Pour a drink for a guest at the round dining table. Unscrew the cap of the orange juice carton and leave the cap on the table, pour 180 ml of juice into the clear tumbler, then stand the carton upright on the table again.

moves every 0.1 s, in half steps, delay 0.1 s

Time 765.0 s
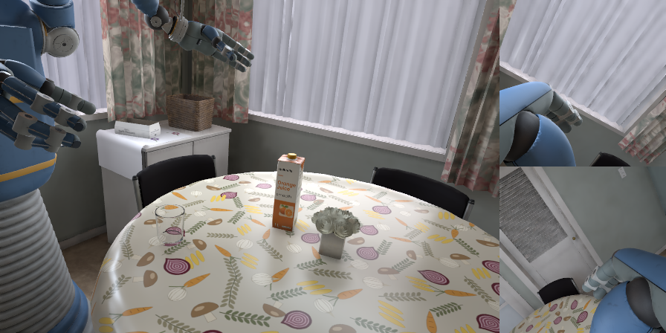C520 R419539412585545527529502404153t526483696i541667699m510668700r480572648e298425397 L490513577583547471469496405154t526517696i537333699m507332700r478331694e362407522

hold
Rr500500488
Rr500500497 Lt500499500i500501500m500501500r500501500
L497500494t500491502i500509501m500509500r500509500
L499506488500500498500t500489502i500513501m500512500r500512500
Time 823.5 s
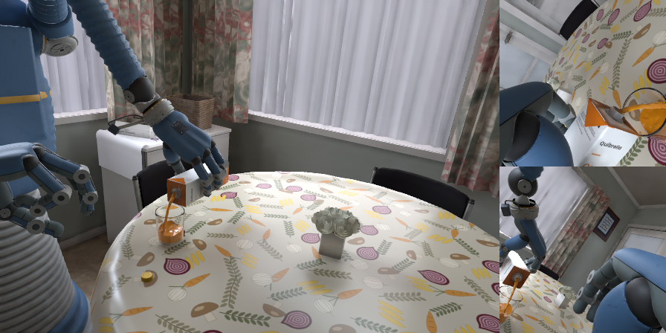C520 R417583395556579526571438533045t526539698i542610700m511610699r482564607e254530344 L466602486521591535416498554060t528470698i537384700m507385700r478387693e371445483

hold
hold
hold
hold
hold
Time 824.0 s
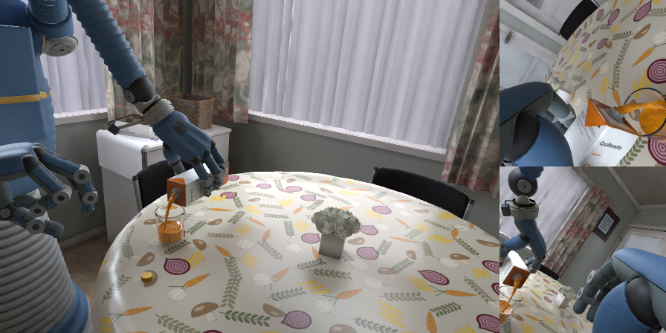C520 R417583395556579526571438533045t526539698i542610700m511610699r482564607e254530344 L466602486521591535416498554060t528470698i537384700m507385700r478387693e371445482

hold
hold
hold
hold
L498494502498500500500
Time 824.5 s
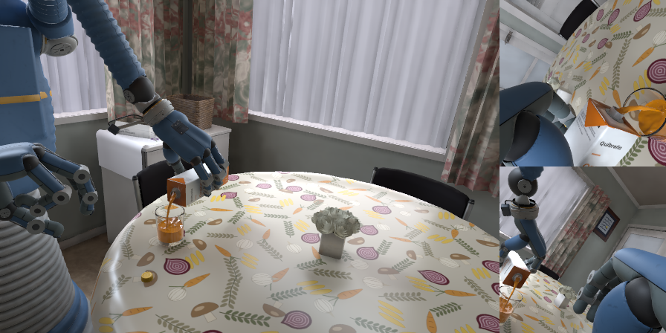C520 R417583395556579526571438533045t526539698i542610700m511610699r482564607e254530344 L466602486521591535416498554060t528470698i537384700m507385700r478387693e371445483

L498502500488500505500
L498508500479500510500
L498514502471498515500
L500514504470498517500
L500508502477498512500
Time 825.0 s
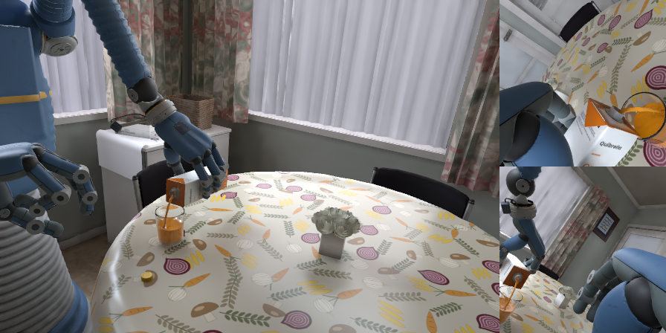C520 R417583395556579526571438533045t526539698i542610700m511610699r482564607e254530344 L466605485516596525416500554060t528470698i537384700m507385700r478387693e387440497

L500500502487500507500
hold
L498494500
hold
hold
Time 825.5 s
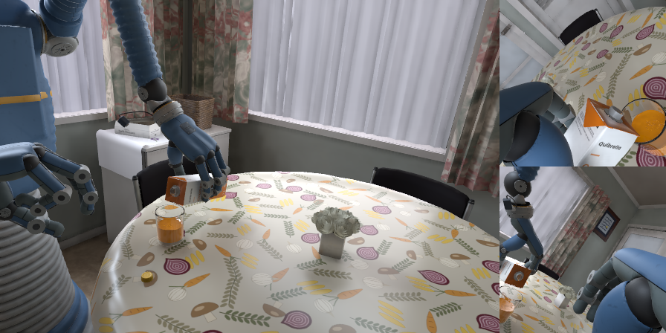C520 R417583395556579526571438533045t526539698i542610700m511610699r482564607e254530344 L465606484511598516416500554060t528470698i537384700m507385700r478387693e394439506

hold
hold
hold
hold
hold
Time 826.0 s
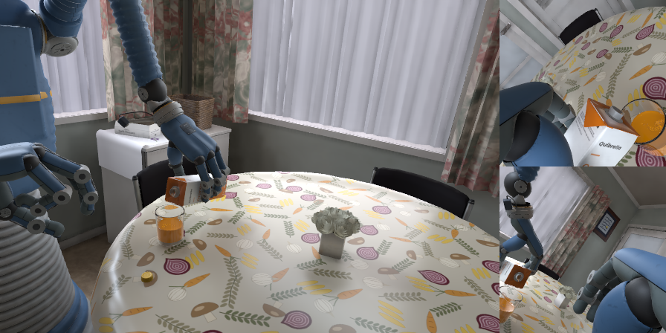C520 R417583395556579526571438533045t526539698i542610700m511610699r482564607e254530344 L465606484511598516416500554060t528470698i537384700m507385700r478387693e394439505

hold
hold
hold
hold
hold
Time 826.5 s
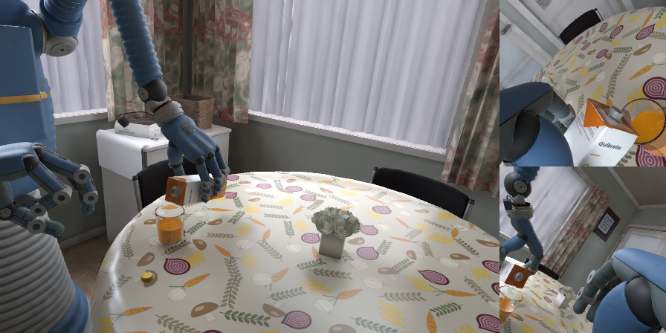C520 R417583395556579526571438533045t526539698i542610700m511610699r482564607e254530344 L465606484511598516416500554060t528470698i537384700m507385700r478387693e394439506

hold
hold
hold
hold
hold
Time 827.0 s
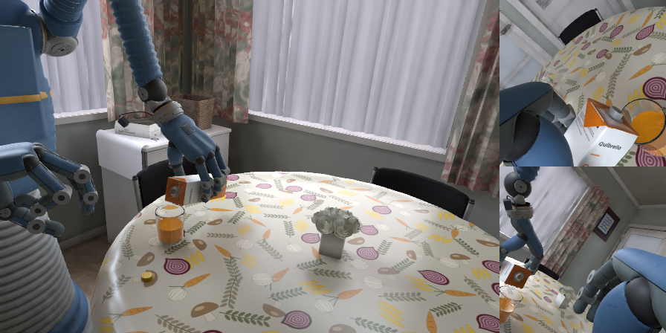C520 R417583395556579526571438533045t526539698i542610700m511610699r482564607e254530344 L465606484511598516416500554060t528470698i537384700m507385700r478387693e394439505

hold
hold
hold
hold
L498492504504500498500
